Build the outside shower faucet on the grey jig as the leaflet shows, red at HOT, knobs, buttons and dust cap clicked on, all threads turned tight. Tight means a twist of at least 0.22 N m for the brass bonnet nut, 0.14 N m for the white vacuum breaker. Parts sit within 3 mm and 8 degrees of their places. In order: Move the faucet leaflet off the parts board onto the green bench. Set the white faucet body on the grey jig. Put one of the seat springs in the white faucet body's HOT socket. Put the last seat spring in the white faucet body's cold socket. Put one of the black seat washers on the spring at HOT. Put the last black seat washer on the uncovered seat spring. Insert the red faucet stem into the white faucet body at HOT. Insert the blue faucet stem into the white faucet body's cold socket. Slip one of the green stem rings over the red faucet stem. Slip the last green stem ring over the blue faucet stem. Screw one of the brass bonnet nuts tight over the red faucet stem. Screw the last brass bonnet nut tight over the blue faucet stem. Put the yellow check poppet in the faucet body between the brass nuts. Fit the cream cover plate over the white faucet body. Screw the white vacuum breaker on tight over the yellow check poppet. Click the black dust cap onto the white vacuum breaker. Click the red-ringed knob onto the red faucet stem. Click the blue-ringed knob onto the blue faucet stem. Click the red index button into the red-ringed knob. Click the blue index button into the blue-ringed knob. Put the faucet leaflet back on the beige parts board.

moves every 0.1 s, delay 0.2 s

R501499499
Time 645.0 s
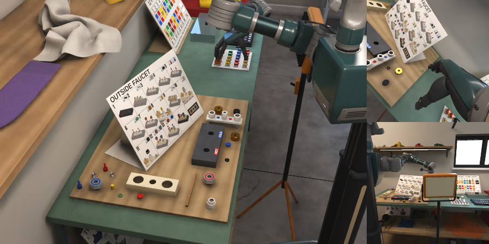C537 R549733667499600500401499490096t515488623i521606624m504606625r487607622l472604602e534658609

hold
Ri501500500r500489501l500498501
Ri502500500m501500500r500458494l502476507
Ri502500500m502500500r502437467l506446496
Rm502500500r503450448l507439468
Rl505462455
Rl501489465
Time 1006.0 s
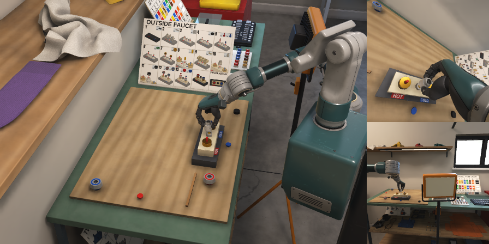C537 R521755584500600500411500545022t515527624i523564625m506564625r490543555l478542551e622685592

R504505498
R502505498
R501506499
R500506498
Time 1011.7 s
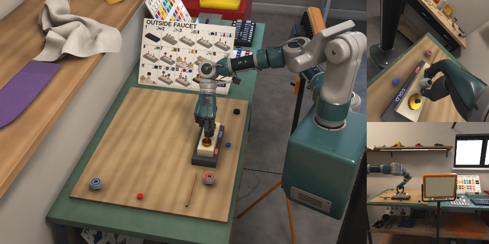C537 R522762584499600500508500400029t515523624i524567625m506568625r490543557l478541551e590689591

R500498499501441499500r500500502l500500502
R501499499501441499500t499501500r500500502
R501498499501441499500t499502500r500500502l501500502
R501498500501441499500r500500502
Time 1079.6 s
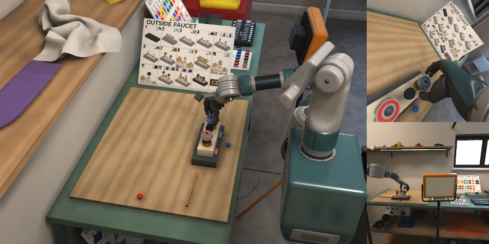C537 R526754597500600502469498595050t515514624i524580625m506579625r490540565l478540559e616691562

R500482499l500499501
R500489499
hold
hold
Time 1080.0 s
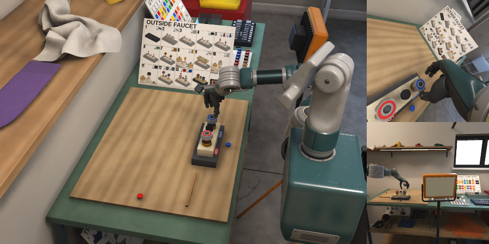C537 R525747597500600502468498595050t515514624i524580625m506579625r490540566l479539560e617691562

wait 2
Rt500499500i500501500m500499500
Rt500494501i498508501m499489495
Rt500484501i495517501m499474480
Rt500478499i494522499m500468462
Rt500481497i494517497m501478459
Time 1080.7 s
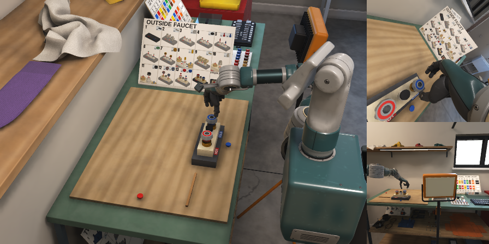C537 R525747597500600502468498595055t515507625i522589627m506566618r490540566l478539560e617691562

Rm501491471
Rt500495499
Rm500499495
hold
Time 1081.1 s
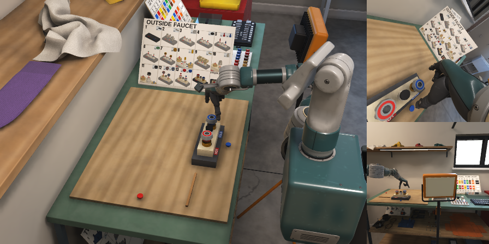C537 R525747597500600502468498595070t515488623i516603625m506544576r490540566l478539560e617691562

Rm500500499
hold
B500502504
B499509516
B497519535
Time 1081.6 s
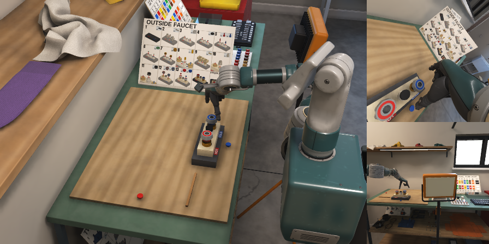C537 R525747597500600502468498595070t515488623i516603625m506543574r490540566l478539560e617691562

B496528552
B495534565
B494538570
B493538570
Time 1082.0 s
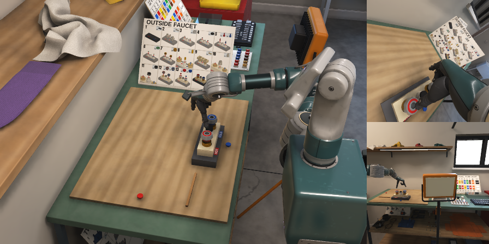C537 R506747578499600502457498590070t515488623i516603625m506543574r490540566l478539560e601691555

B494534564
B495528553
B497519537
B499509518
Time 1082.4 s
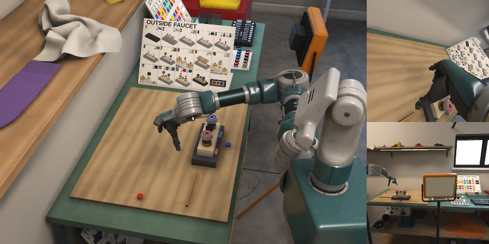C537 R482746546499600502441498581070t515488623i516603625m506543574r490540566l478539560e580691541

hold
hold
hold
hold
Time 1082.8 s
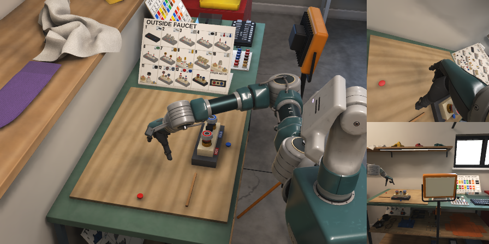C537 R478747542499600502438498579070t515488623i516603625m506543574r490540566l478539560e577691538

hold
hold
hold
hold
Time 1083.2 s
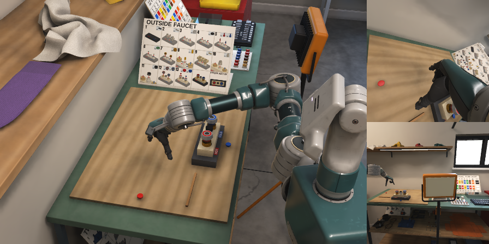C537 R478747541499600502438498579070t515488623i516603625m506543574r490540566l478539560e577691539

R501501499
R501505499e500506500
R501512498e500514500
R501520499e500522500
R501526499e500524500
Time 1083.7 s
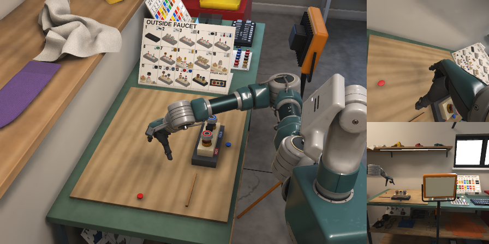C537 R478748541499600502438498579070t515488623i516603625m506543574r490540566l478539560e577694539

R501531499e499525500
R501529499e499525500
R500525499e500525500
R500521499e500523500
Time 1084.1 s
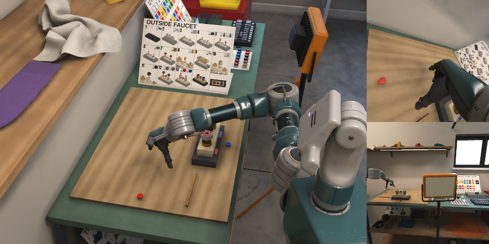C537 R478760541499600502438498579070t515488623i516603625m506543574r490540566l478539560e576703539

R501521499e500522500
R501521499e501523500
R501518499e501524500
R501511499e502519500
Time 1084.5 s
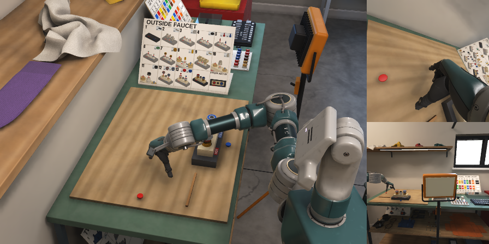C537 R478769541499600502438498579070t515488623i516603625m506543574r490540566l478539560e576713539

hold
hold
hold
hold
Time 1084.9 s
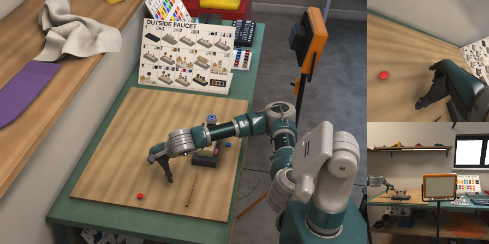C537 R478773541499600502438498579070t515488623i516603625m506543574r490540566l478539560e577718539

R500500499
R500500498t500502501i499498501
R496500492500497500500t500507501i499492500
R491499483500493500500t500512501i500488500
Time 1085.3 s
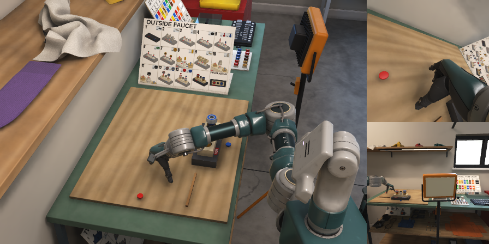C537 R478773541499600502438498579070t515488623i515602625m506543574r490540566l478539560e576717539

R485499475500488500500t500513501i500488496
R482499470499484500500i500488488
R481500468499482499500i501488483
R481500469499482499500t500501497i501490487
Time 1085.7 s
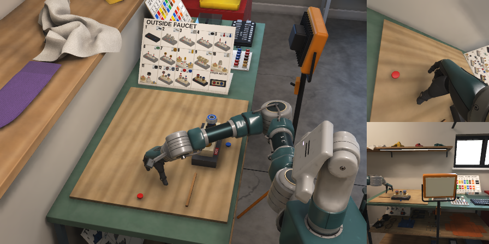C537 R473773532499600501427499569046t515503626i515585621m506543574r490540566l478539560e572716539

R483501472499484500500t500505493i501490494
R486502476499487500500t500510486i500497499
R490504482500490500500t501511484i501496500
R492506488500493500500t501510488
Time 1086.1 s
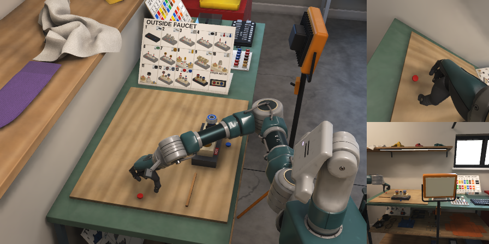C537 R466774521500600500414500551033t516510618i516573608m506543574r490540566l478539560e565715539

R496504494t501509495
Rt499502500i500495498r500500499l501500499
Rt500499500i500499500r500501500
Rt501502499
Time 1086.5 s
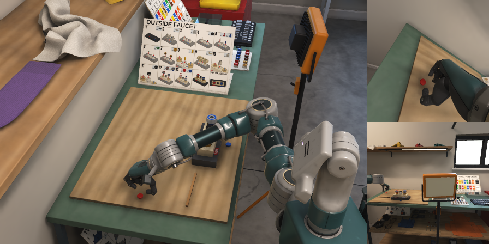C537 R464775518500600500411500546021t516521607i517570607m506543574r490540566l479539560e563714539

R501500499t501502498i500499500
Rt500508497i501492497m500500498r500500498l500501498
Rt500502500i500501500m500500501r500499500l500500501
Rm500500501l500500501
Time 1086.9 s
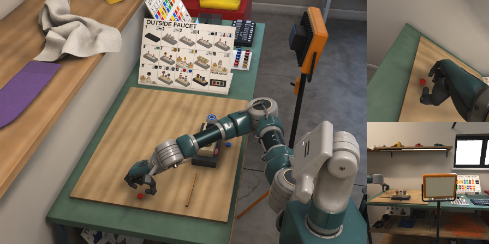C537 R464775518500600500411500546017t517523606i517567607m506543574r490541566l479539559e563714539

Rr500500501
R501500499
R500502499
R500504500
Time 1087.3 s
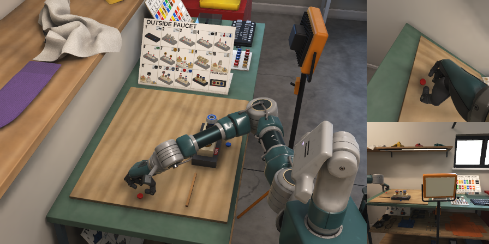C537 R464775518500600500411500546018t517524606i517570608m506543574r490540566l479539560e563714539

R499504500
R499504500
R499505499
R500505500
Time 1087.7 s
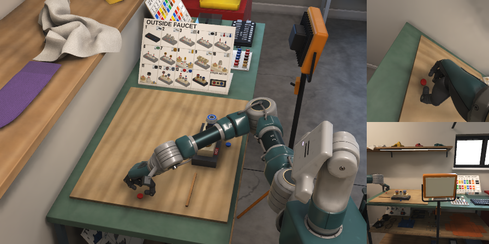C537 R463777518500600500411500546018t517524606i517570608m506543574r490540566l479539560e562714539

R500504500
R500504500
R500505499
R500505499
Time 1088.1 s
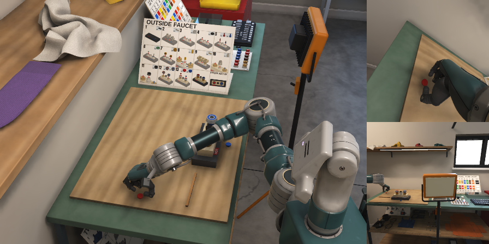C537 R462779519500600500411500546018t517524606i517570608m506543574r490540566l479539560e561714539

R500505500
R500505500
R500505499
R500504499
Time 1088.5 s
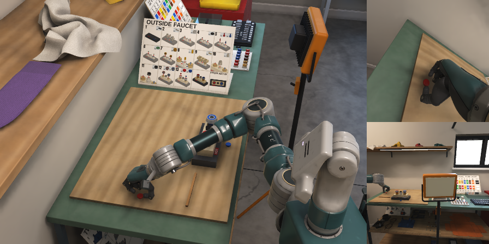C537 R462782519500600500411500546018t517524606i517570608m506543574r490540566l479539560e560714539

R501504499
R501504499
R501504499
R501504499
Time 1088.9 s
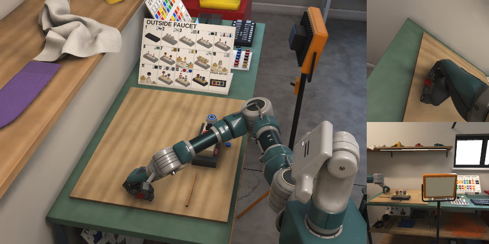C537 R462784519500600500411500546018t517524606i517570608m506543574r490540566l479539560e559714539

R501504499
R502504499
R501499499
hold
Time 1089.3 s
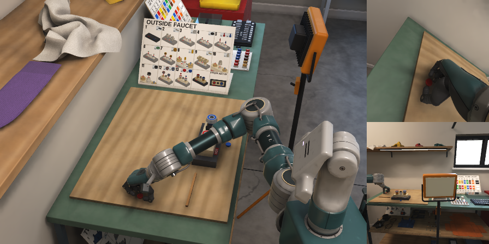C537 R462785519500600500411500546018t517524606i517570607m506543574r490540566l479539560e559714539

hold
Ri499501501
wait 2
R502496500t500503500i500497501
R502494500t501505500i501495500
R501494499i501495500
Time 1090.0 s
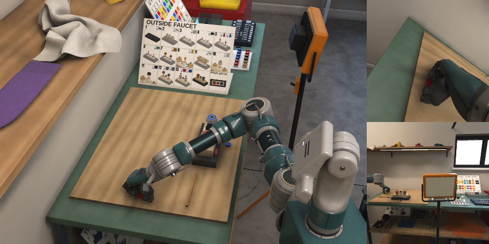C537 R462785519500600500411500546018t517524606i517570608m506543574r490540566l479539560e559714539

Ri501494500
Rt500502500i500495500
Ri500495500
Rt500502500i501494500
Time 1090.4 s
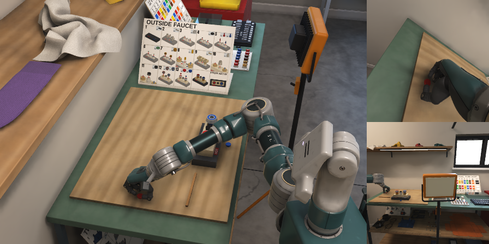C537 R462783519500600500411500546010t518529606i518564608m506543574r490540566l479539560e559714539

Rt500499500i500499500
Rt500501499i500498498m500500499
Rt500505498i500496497m500500497r500500497l500500498
Rt500504498i500497498
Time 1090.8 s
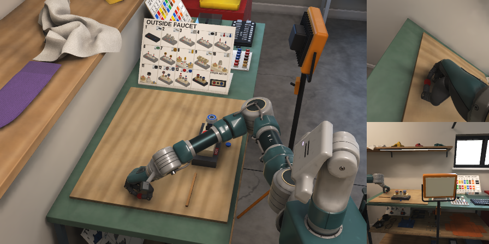C537 R462783519500600500411500546008t517529607i518560609m506543574r490540566l479539560e559714539

R501494500t500505498i501495498m500500497r500500497l501500497
R501485500t500504498m500500497r500500497
R505474502t500502499i501495498m500500497r500500497l501501497
R511466507m500500497
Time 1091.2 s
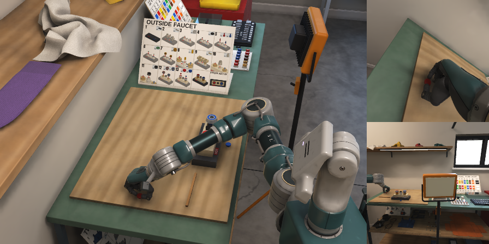C537 R462782519500600500411500546007t518530607i518562608m506544571r490540563l479539557e560714539

R521465517r500501498l500501498
R531469525
R538476532500501500500t500502498e548508497
R541481534500503500500e548509494
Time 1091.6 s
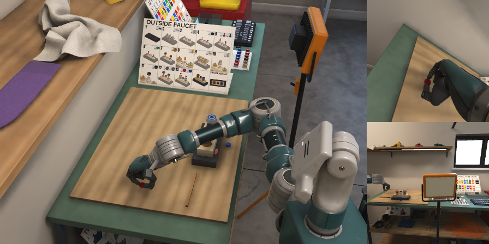C537 R469768526500600500411500546007t518530607i518561608m506544567r490541560l479540554e572715539

R542485535500508499500e543510492
R541485535500514499500e537508491
R539487533500518500500
R537487531500520500500t500503498m500501499r500501499
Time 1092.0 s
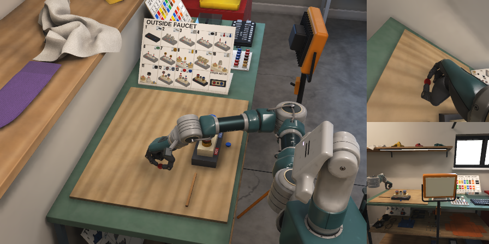C537 R483762538500600500415500552007t518530607i518561608m506544567r490541560l479540554e589718536

R535488529500520499500i501494497m500501498l500501499
R533488528500520499500r499501498e519503493
R533489528501520500500m500500498l500501499e516503493
R533488528501520500500i501495498e514501494
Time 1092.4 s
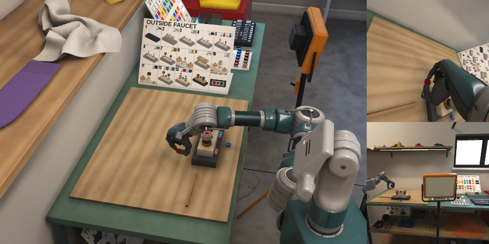C537 R498757551500600500432500573008t518530607i518561608m506544566r490542559l479541553e599719533

R532489528501518499500t500502498e514501494
R530490526500516499500m500500501
R526492523500514500500t499502498r500500501l501499501
R523496520500511500500
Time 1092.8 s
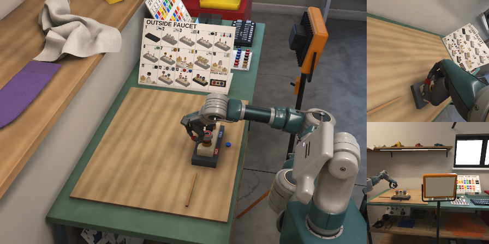C537 R511752563500600500453500588007t518530607i518561609m506544564r490542558l478542553e605720530

R517499516501508500500m500500501
R511505512501506499500r500500501e502502499
R505506507
R501504502
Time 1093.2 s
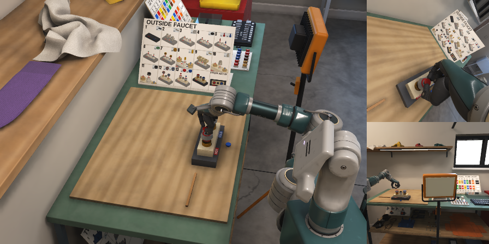C537 R519751572500600500467500594007t518530607i518562609m506544566r490542559l479541554e609719529

R500500499500500500500
hold
hold
hold
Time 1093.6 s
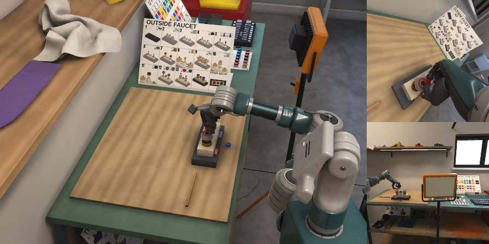C537 R520753573500600500468500595007t518530607i518562609m506544566r490542559l479541554e609720529

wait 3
R499500498
R498500498
hold
R498499499
hold
hold
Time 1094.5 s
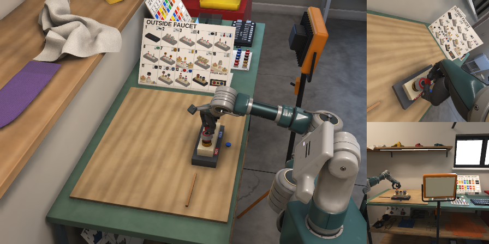C537 R520753573500600500468500595007t518530607i518562609m506544566r490542559l479541554e608720529

hold
R500500499t500503498i501494497r500500499
R499502498i501493497m500500498r500501498l500501499
R499503498t500504498l500501498
R499504498m500500497r500501498
R500504499r500501498
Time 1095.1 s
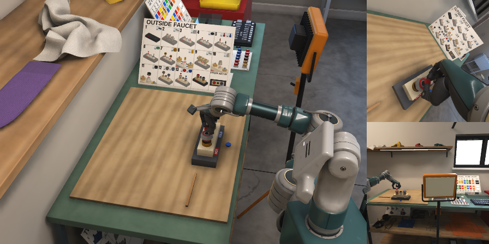C537 R520754573500600500468500595007t518530607i518561609m506544565r490542558l478541553e608720529

R500505499m500501499l500500499
R500504499
R499502499
R499501498
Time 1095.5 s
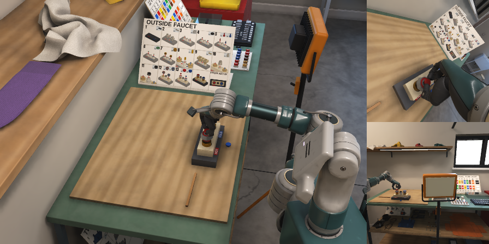C537 R520756573500600500468500595008t518530607i518561609m506545563r490543556l478542551e609720529

hold
R500500498
R501500499
hold
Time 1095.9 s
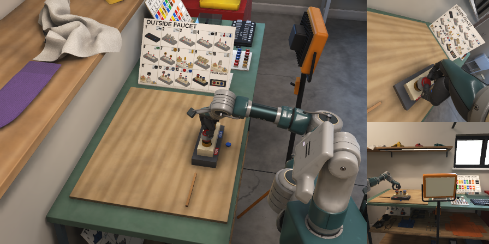C537 R519756573500600500468500595008t518530607i518561609m506545563r490543556l478542551e609720529

R500501500
hold
R499500499
R499501499
